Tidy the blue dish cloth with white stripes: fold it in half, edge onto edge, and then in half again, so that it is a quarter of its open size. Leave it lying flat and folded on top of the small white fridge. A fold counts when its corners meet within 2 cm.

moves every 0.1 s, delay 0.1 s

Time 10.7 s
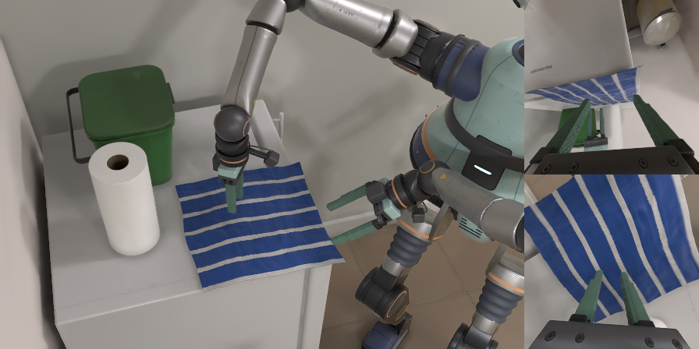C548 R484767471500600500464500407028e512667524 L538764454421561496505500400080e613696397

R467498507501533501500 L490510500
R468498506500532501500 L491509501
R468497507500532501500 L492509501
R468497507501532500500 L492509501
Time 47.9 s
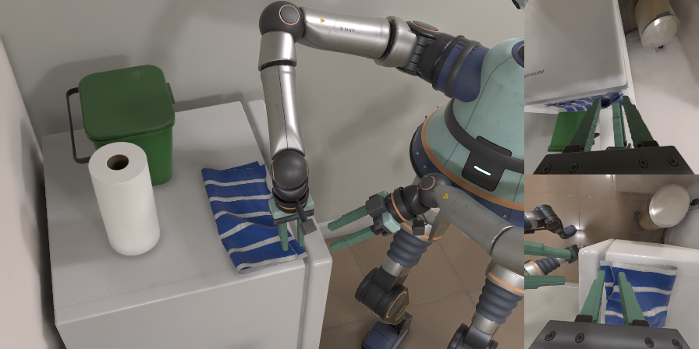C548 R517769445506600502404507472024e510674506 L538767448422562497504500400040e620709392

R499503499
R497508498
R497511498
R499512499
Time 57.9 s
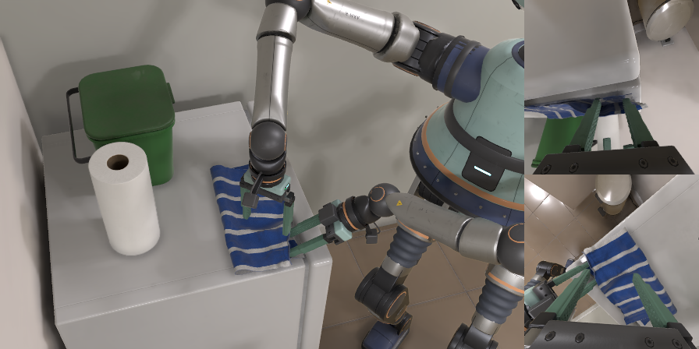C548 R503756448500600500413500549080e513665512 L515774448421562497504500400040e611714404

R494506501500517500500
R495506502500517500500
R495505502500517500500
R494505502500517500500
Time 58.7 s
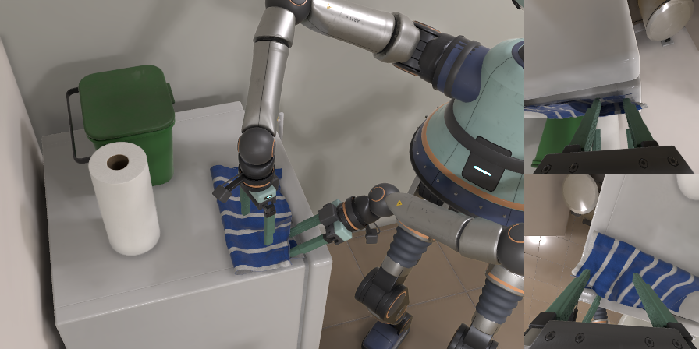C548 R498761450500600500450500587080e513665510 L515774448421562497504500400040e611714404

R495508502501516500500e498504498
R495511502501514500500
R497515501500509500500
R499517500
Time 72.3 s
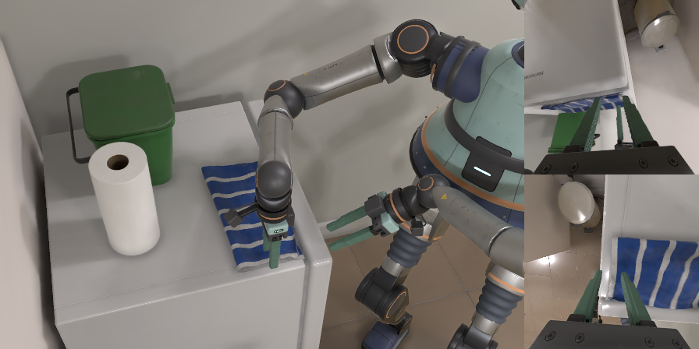C548 R505772440500600500472500596035e513725509 L538768448422562496504500400040e619710392

R500512503
R500510501
R500508500
R500506500
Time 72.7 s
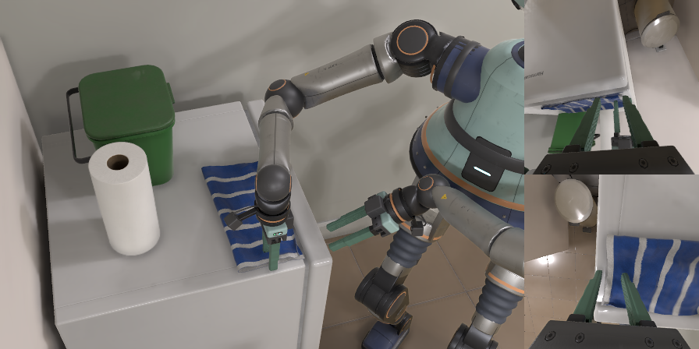C548 R505776441500600500472500596035e513727512 L538768448422562496504500400040e619710392

R500506500
R500505500
R500505500500500499492
R500504501
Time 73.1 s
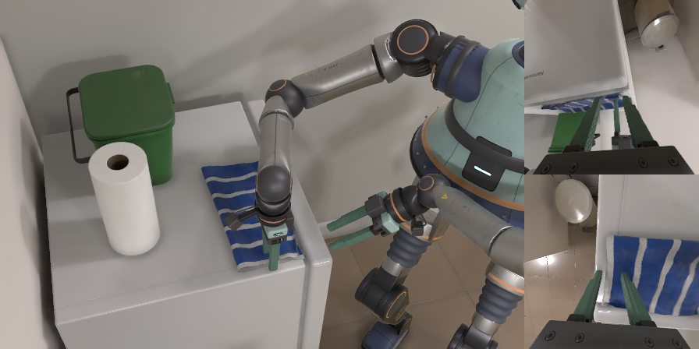C548 R505776441500600500472500596035e513727511 L538768449422562496504499400040e619710392

R500504501500500500488
R500504501
R500504502500499500490
R499504503500500499490
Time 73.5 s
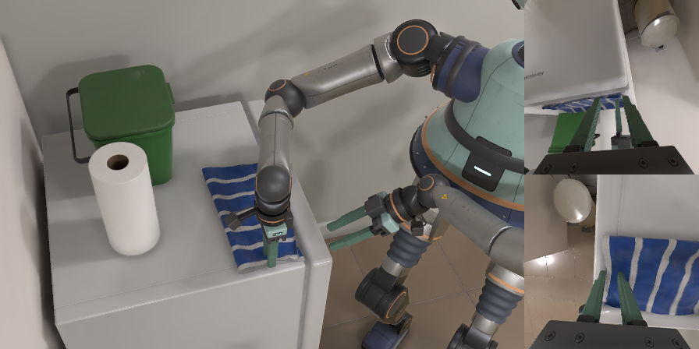C548 R505776442500600501472499596017e513727511 L538768449422562496504500400040e619710392

R499504503499500499494
R499504503
R500504503
R500504504501500500495
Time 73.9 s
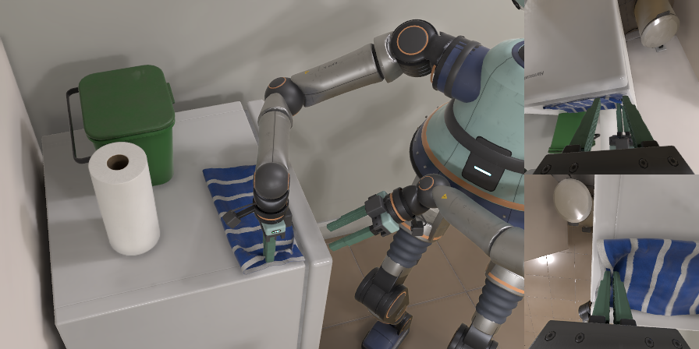C548 R505776443500600500472500596004e513727513 L538768449422562496504499400040e619710392

R499504505
hold
R500504503
R500504503
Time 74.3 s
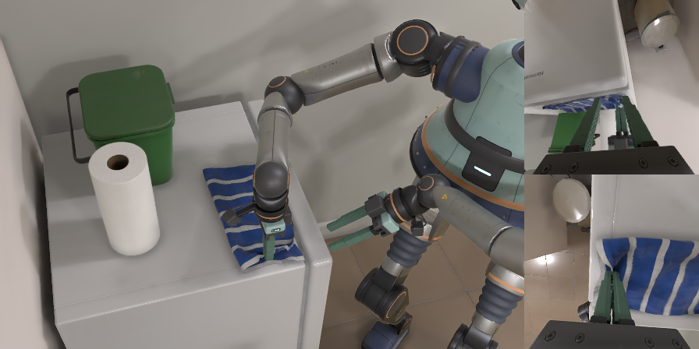C548 R504776444500600500472500596002e513726514 L538768449422562496504499400040e619710392

hold
hold
R500499501501500500510
R501495500502500500520
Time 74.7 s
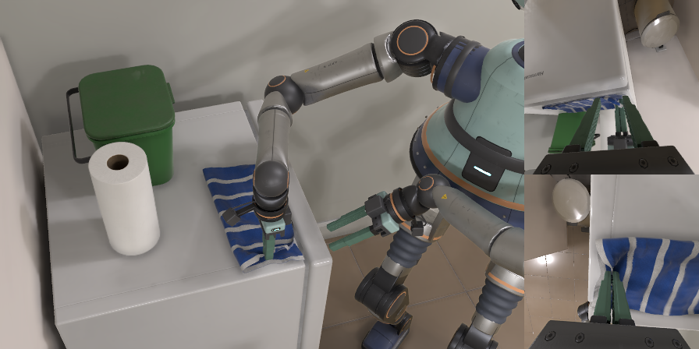C548 R504776444500600500472500596002e513726514 L538768448422562496504500400040e619710392

R501494497502500500500
R502496495503500501522
R502498494503500501500
R501498494503500501500
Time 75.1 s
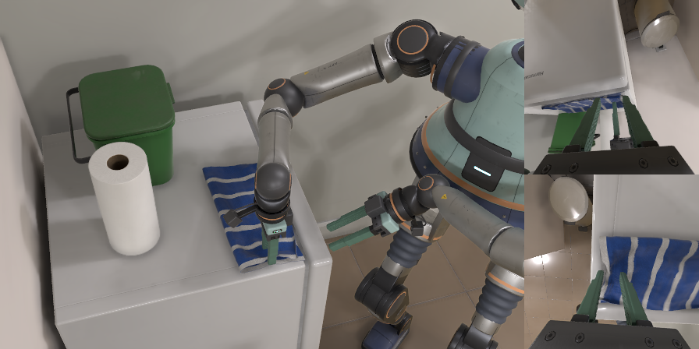C548 R505774443499600504472496596030e513726511 L538768449422562496504499400040e619710392

R501499496
R501500497
hold
hold
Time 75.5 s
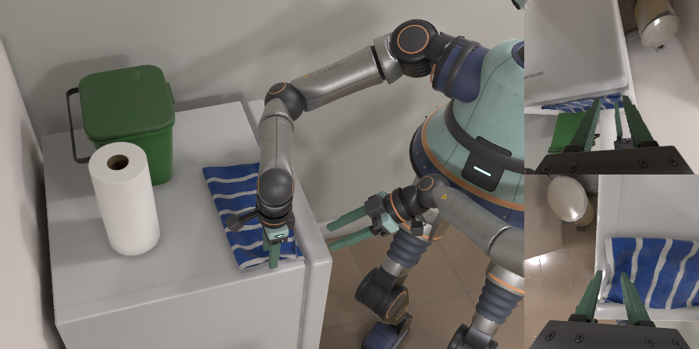C548 R505774441499600506472493596034e513726508 L538768449422562496504499400040e619710392

R500500499
R500502499
R500505499
R500506499
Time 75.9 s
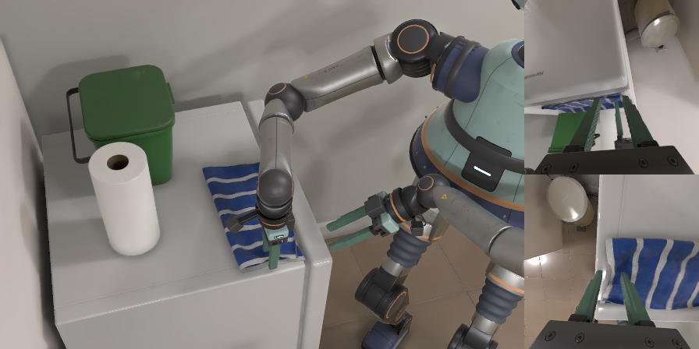C548 R505775441499600506472494596034e513726507 L538768448422562496504500400040e619710392

R501506499
R501505500
R500505501
R500505501
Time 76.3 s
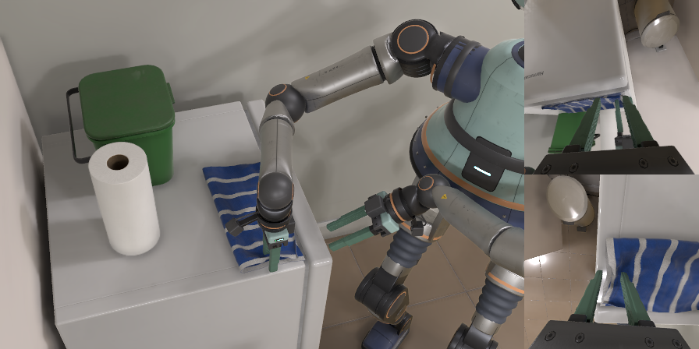C548 R505776441498600506472494596033e514726507 L538768449422562496504499400040e619710392

R500505501500500500493
hold
R499504503501500500488
R499504503
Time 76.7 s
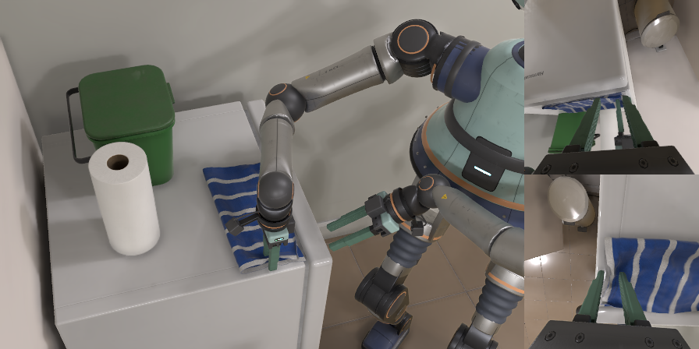C548 R505776441498600505472494596023e514727508 L538768449422562496504499400040e619710392

R499504503500500500490
R499504504500500500490
R500505503500500500496
R499504504
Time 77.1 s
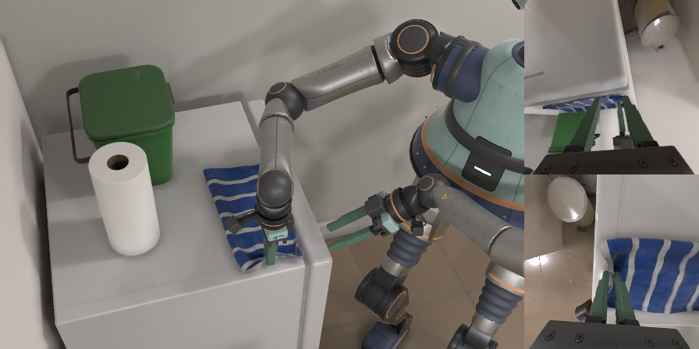C548 R505776442498600505472494596007e513726509 L538768449422562496504499400040e619710392

R499504505
R499505505
R499504504
R499504504501500500490
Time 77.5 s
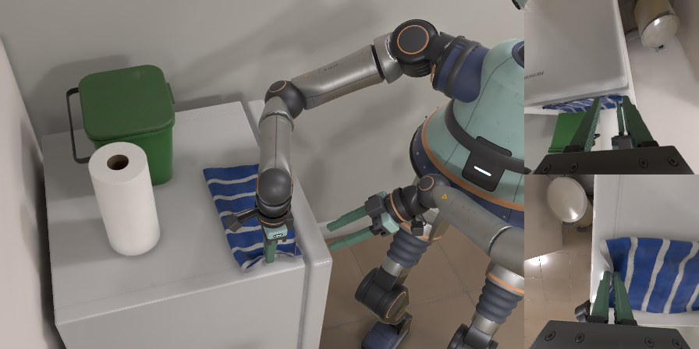C548 R505776443498600505472495596006e513726510 L538768449422562496504499400040e619710392

R499504504
hold
hold
hold
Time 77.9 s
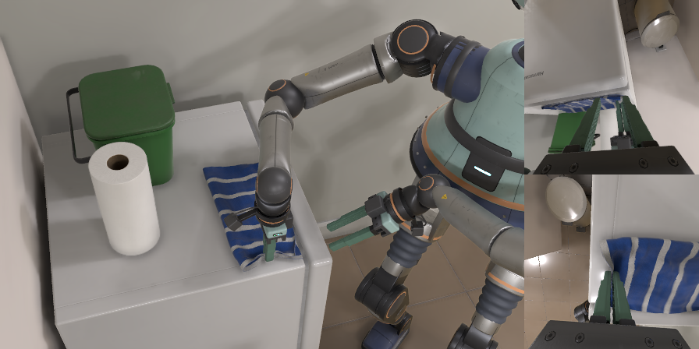C548 R504776444498600505472494596003e513726511 L538768449422562496504499400040e619710392

R500501502
R500497502501500499500
R499490504
R497482508
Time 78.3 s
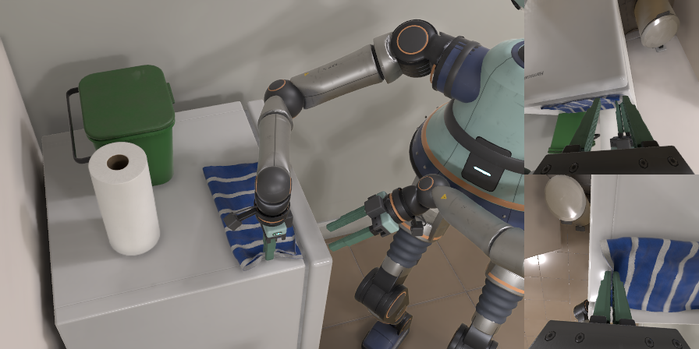C548 R504776444499600506471494596003e513726511 L538768448422562496504500400040e619710392

R496473513499500500500e492481514
R495467517498500499500e490474521
R493466521496500498500e492474527
R492467525495500498500e495477532
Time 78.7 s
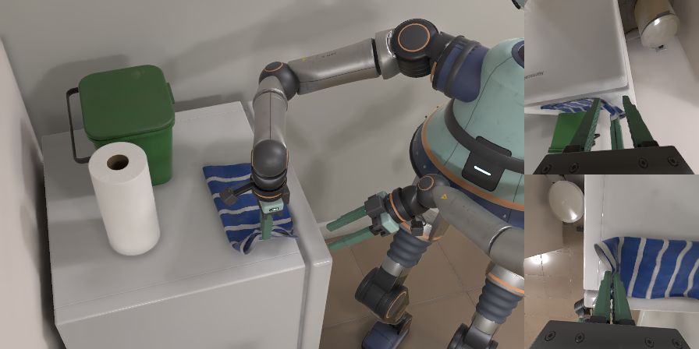C548 R502763450499600503472497596003e510719516 L538768449422562496504500400040e619710392

R491469528494500498500
R491474529493500497500
R490479532492500497500
R489484535492500497500
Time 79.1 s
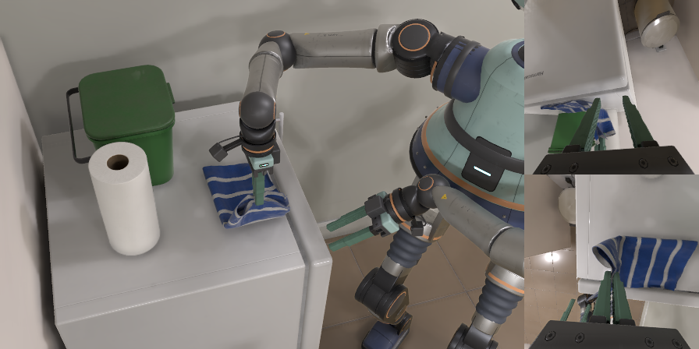C548 R498750463503600493472508596003e509710532 L538768448422562496504500400040e619710392

R488490537491500497500
R488497537490500496500
R489505536490500496500
R490510534491500497500
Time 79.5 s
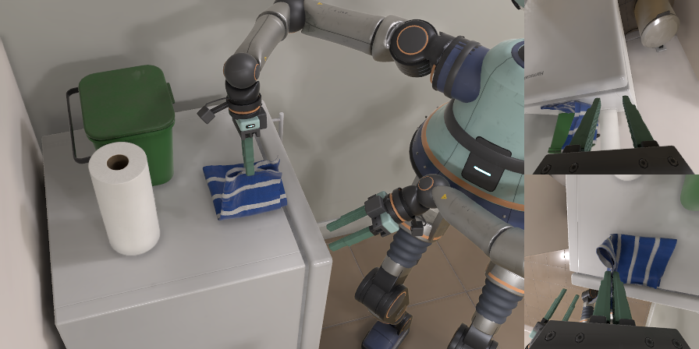C548 R493747479507597478473523593003e516699554 L538768449422562496504500400040e620710392

R491511528493500498500
R494509518496500499500
R497506509498500499500
hold
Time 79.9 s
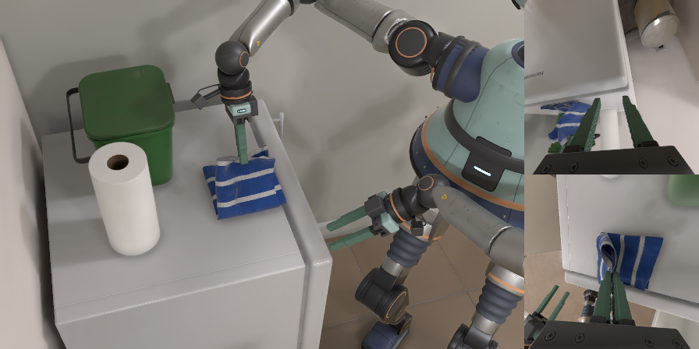C548 R490750489509595470473532591003e525688565 L538768448422562496504500400040e620710392

hold
hold
hold
hold
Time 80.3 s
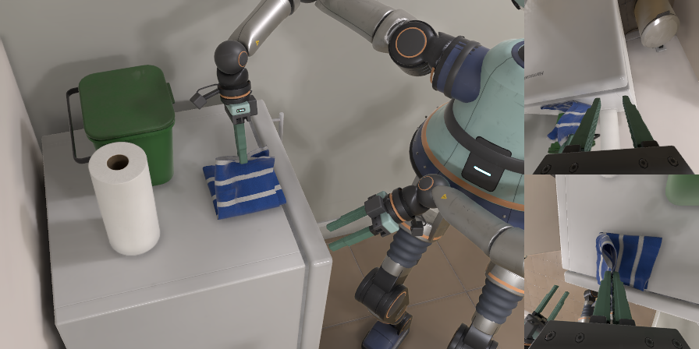C548 R490751489510595469473532591003e525687565 L538768449422562496504500400040e619710392

R501500499
hold
hold
hold
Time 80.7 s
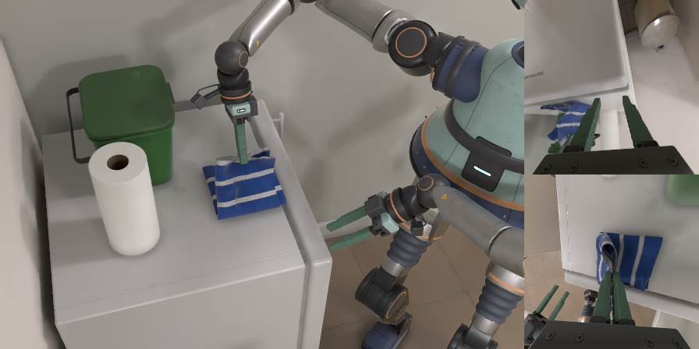C548 R490751489510595469473532591003e525687565 L538768449422562496504500400040e619710392

hold
hold
hold
hold
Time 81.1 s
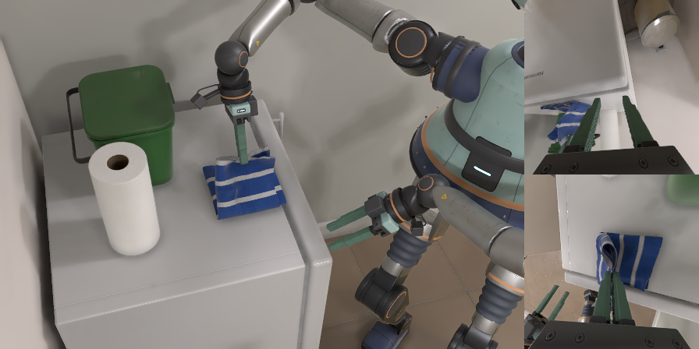C548 R490751489510595469473532591003e525687565 L538768449422562496504500400040e619710392

R499504503496500499500
R498507508491500497500
R497509512487500496500
R496512515485500495500
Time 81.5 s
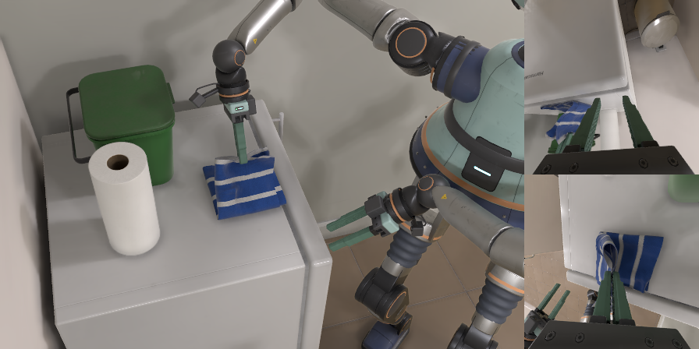C548 R490753491512591461474541588003e527685567 L538768448422562496504500400040e619710392

R495517517486500496500
R494522518489500497500
R495527518493500498500
R496530516495500498500
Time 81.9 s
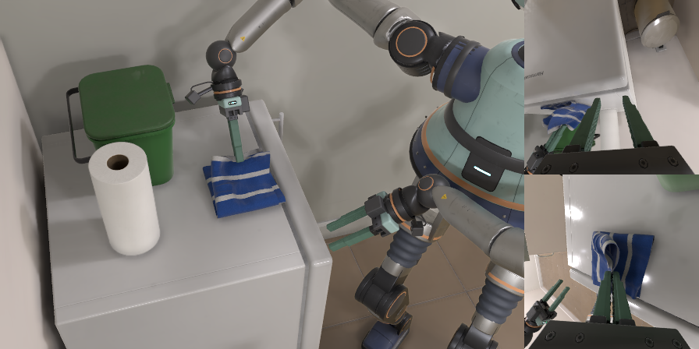C548 R487761499517581444477558578003e530684570 L538768448422562496504500400040e620710392

R496526513
R498519509499500500519
R499508505
R499498502500500500540
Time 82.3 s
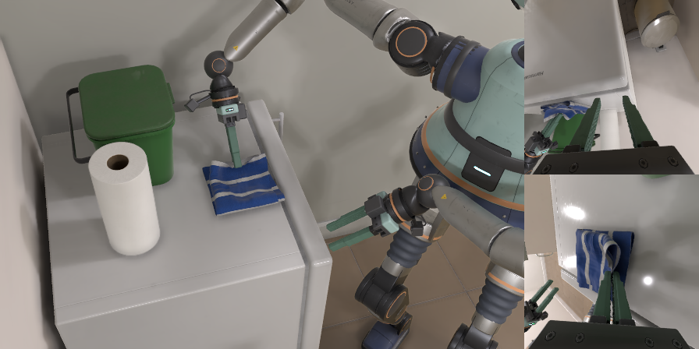C548 R486771504518579441478561576003e528687569 L538768448422562496504500400040e619710392

R499493502500500500540
R499492504500500500540
R499489506501500500540
R499486508502500501536
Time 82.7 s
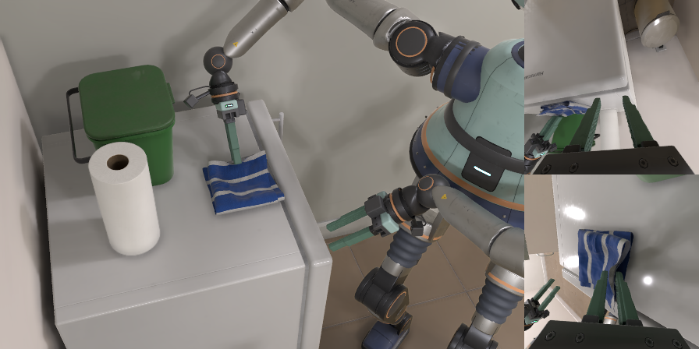C548 R485768505518579441478561576019e529686569 L538768448422562496504499400040e619710392

R502483508505499502500
R506480507509499503500
R508478506512500503500
R508479506512500503500
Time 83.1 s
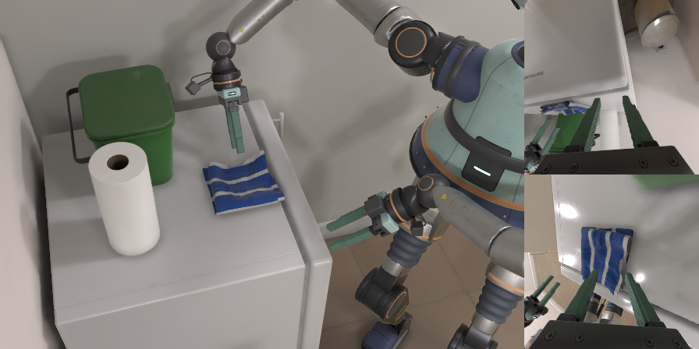C548 R486761508516584448476554580050e533681571 L538768449422562496504499400040e619710392

R506484505510500503500
R504489503506500502500
R503495501503500501500
hold
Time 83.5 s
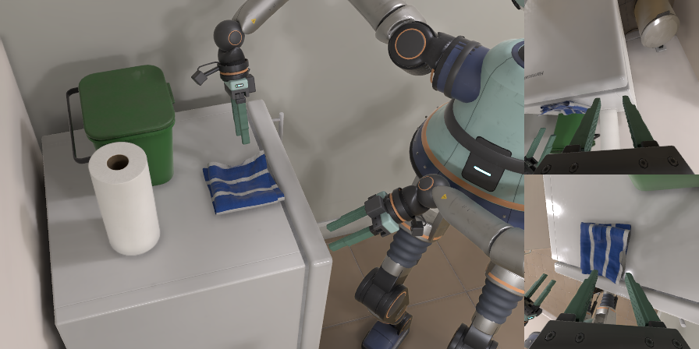C548 R489754510512591461474541588050e536675572 L538768448422562496504500400040e619710392

hold
hold
hold
hold
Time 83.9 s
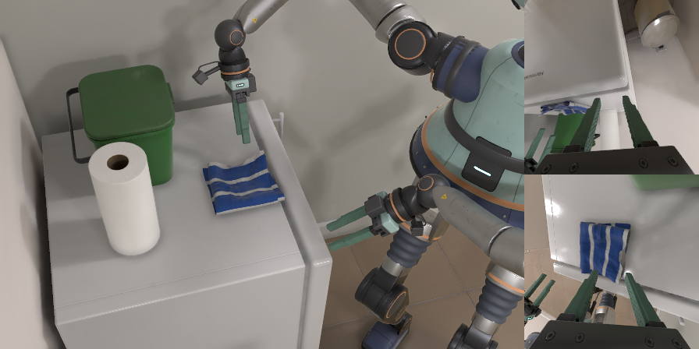C548 R489754510511592462474540588050e536674572 L538768449422562496504500400040e619710392

hold
hold
R502502500502500500460
R504505500506500502460e498501499
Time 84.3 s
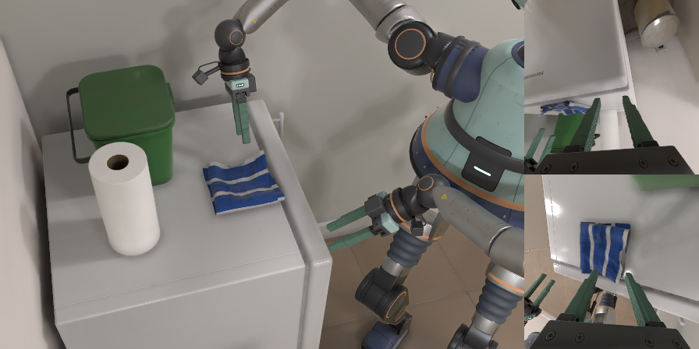C548 R490754510512592462474540588050e536674572 L538768449422562496504499400040e619710392

R507508499510500503460e497498497
R510510498513500504467 L500500500
R511512499515500504500
R511512499515500505500
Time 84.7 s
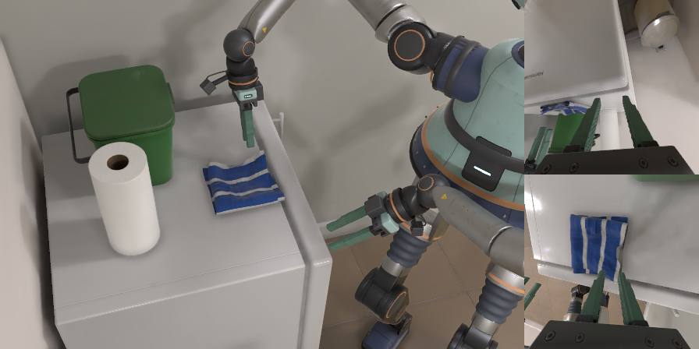C548 R493758510507597478473523593019e535673571 L538768448422562496504500400040e620710392

R511513498515500505500
R510515498513500504500
R507518499508500503500
R505521499
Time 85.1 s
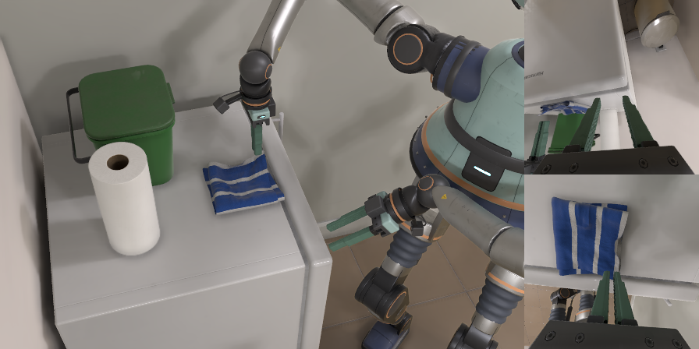C548 R497764509501600499472501596007e530674567 L538768448422562496504500400040e619710392

R503520499
R501516499
R500513500
R500512501
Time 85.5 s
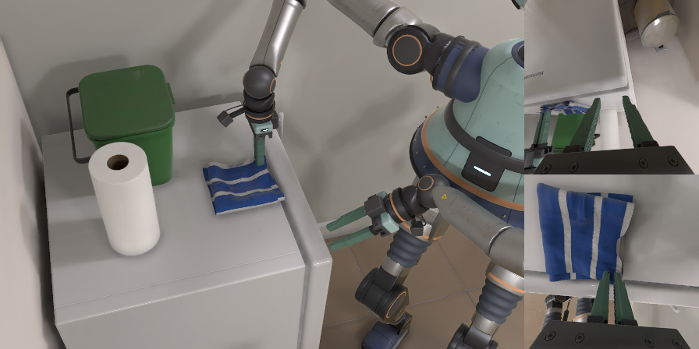C548 R498772509500600500472500596007e527678565 L538768448422562496504500400040e619710392

R500508500500500500497
hold
hold
R500498500500500500508
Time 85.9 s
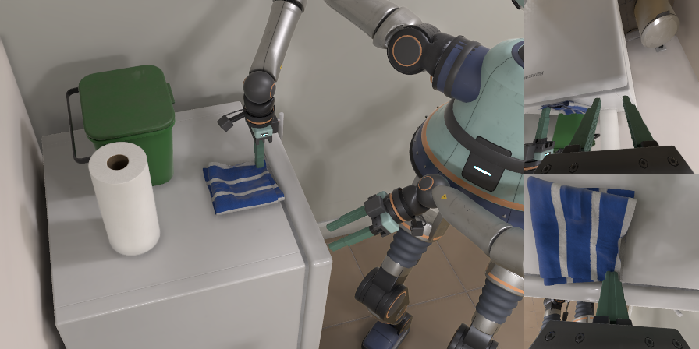C548 R498775509500600500472500596000e526680564 L538768448422562496504499400040e619710392

R500492500
R499485500
R494480498499500503500
R488479496498500507500
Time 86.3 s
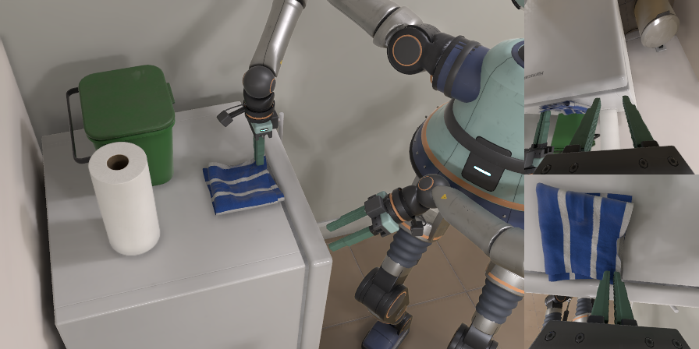C548 R498770509500600500472500596006e527678565 L538768448422562496504500400040e620710392

R483480494497500510500
R481483494496500511500
R484488495497500509500
R489492496498500507500
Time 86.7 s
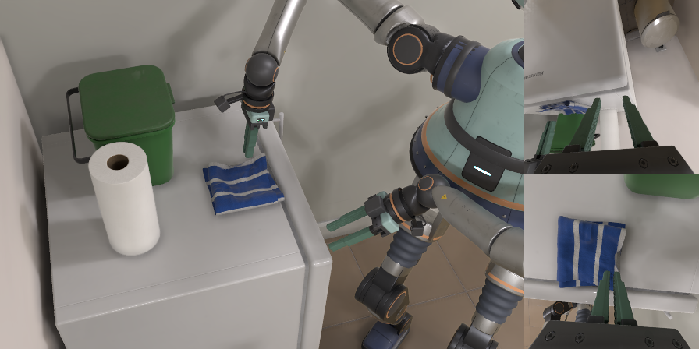C548 R492763507487599496472500596006e530674566 L538768448422562496504500400040e620710392

R494496497
hold
hold
hold
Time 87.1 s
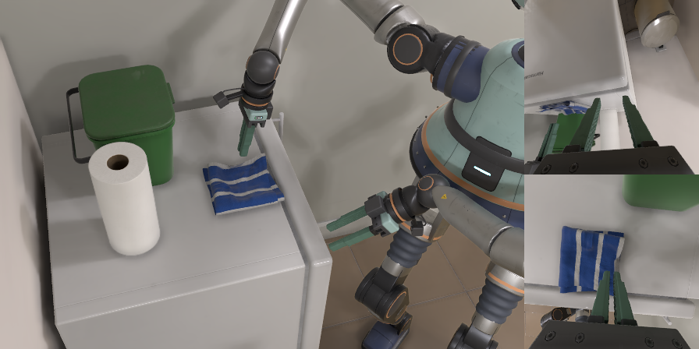C548 R488761506481598494472500596006e531673567 L538768448422562496504500400040e620710392

R492501498499500503500
R481503496498500506500
R468505494497500508500
R460507492497500510500
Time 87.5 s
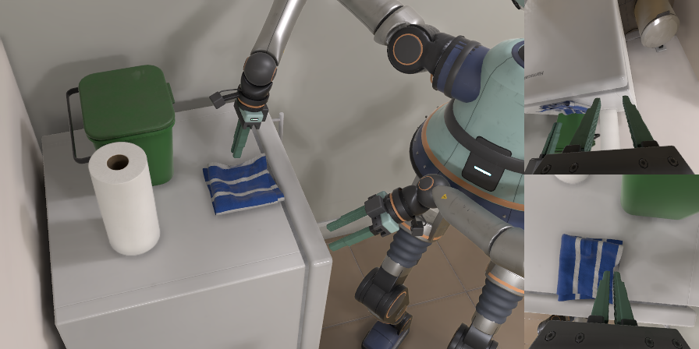C548 R483761505475597492472500596006e530674566 L538768448422562496504500400040e619710392

R465512492497500509500
R476517494498500506500
R487518497
R495517499
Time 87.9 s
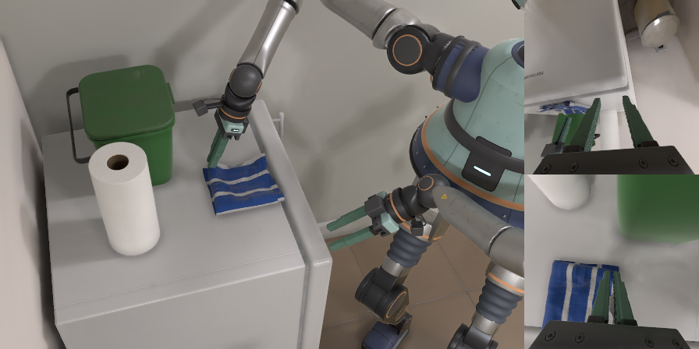C548 R470767502465593489472500596006e525682564 L538768448422562496504500400040e620710392

R499516500
R501514500
R501508500
hold
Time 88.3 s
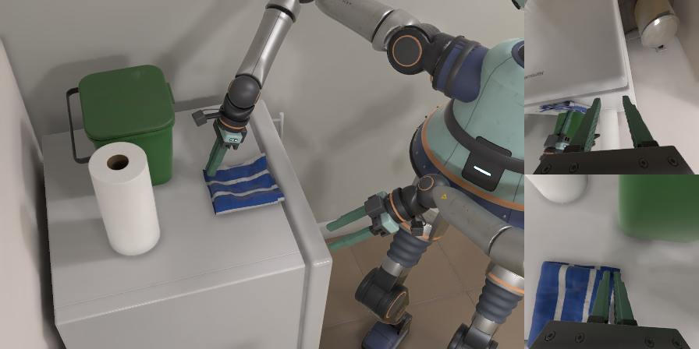C548 R469774502465593489472500596006e523686563 L538768448422562496504499400040e620710392

hold
R500499500
R500492501
R502483501
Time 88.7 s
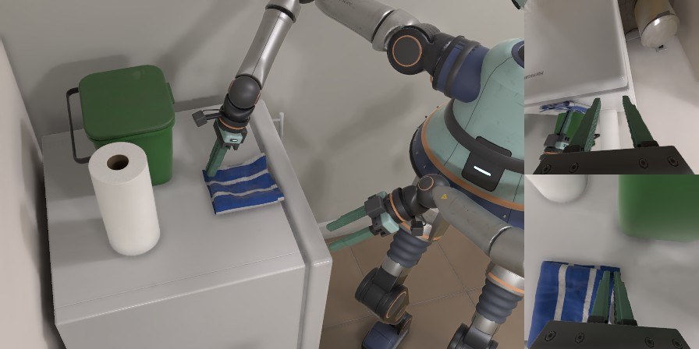C548 R469773502465593489472500596006e523686563 L538768448422562496504500400040e620710392

R510479504501500497500
R519480509502500494500
R531485515503500489500
R542492520505500485500
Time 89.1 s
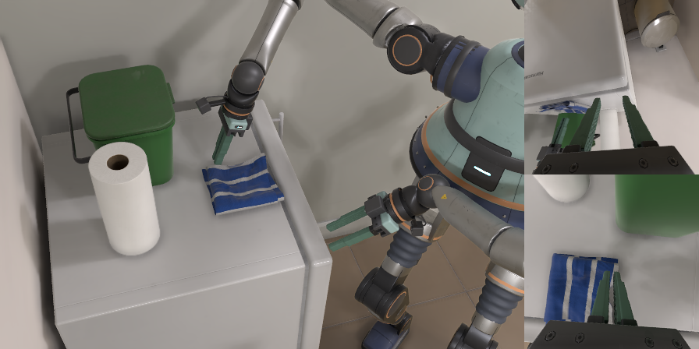C548 R475765505471595491472500596006e526679565 L538768448422562496504500400040e620710392

R546498522506500483500
R546503522505500483500
R537511517504500487500e506495504
R528517512503500491500
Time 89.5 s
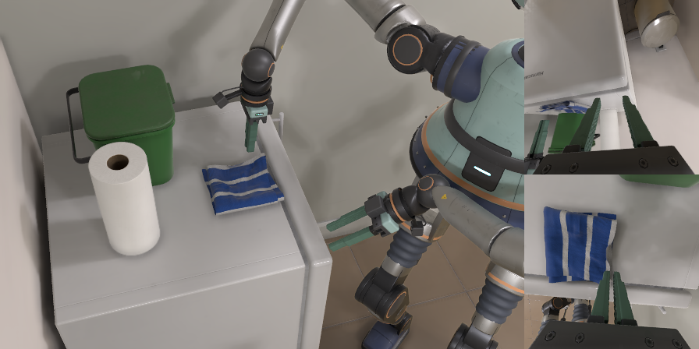C548 R494765514494600498472500596006e532670567 L538768448422562496504500400040e620710392

R515519506501500495500
R505518502
R501516501
R500513500
